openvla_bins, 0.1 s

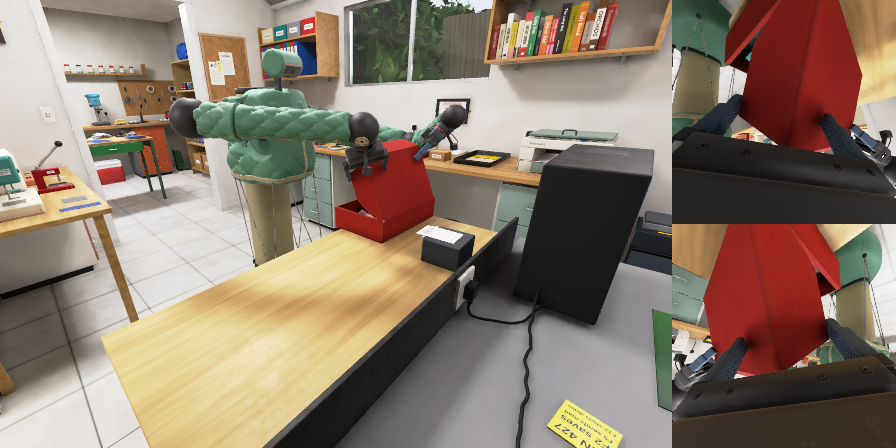R 100 -172 1010, 14 39 91, -95 30 1, 110. L 310 -257 1199, -66 73 17, -11 14 -98, 110. Base. Camera 468, -2 -92 -39

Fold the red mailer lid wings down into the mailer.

128 128 128 128 129 128 255 128 128 128 128 128 128 255 128 128 128
